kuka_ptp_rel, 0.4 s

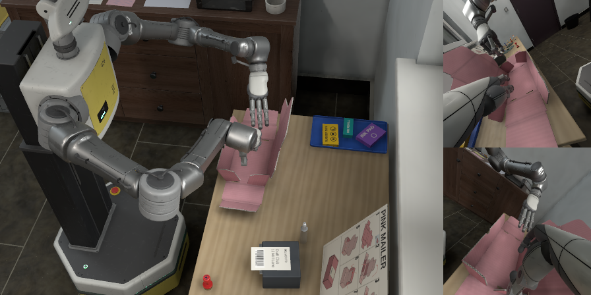R joints 81 48 -86 111 92 -39 -10, 580 -9 870, -2 -1 -100, 8 100 -1, 26, tips 15 21 122, 17 80 124, 6 47 80, -11 44 72. L joints 24 50 -20 110 84 -76 -41, 567 264 799, 2 -6 -100, -20 98 -7, 39, tips 31 -105 101, 29 -155 104, 5 -165 110, -19 -157 105. Torso joints 665. Base. Camera 806 -1146 2259, -17 63 -76, 98 19 -6

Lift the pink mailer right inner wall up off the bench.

R: PTP_REL {A1 -8.29, A2 9.23, A3 6.35, A4 1.94, A5 10.46, A6 3.46, A7 -17.01}
R: GRIP(25.7)
L: PTP_REL {A1 2.43, A2 -4.55, A3 -5.08, A4 -3.58, A5 -2.51, A6 0.29, A7 -3.53}
L: GRIP(38.8)
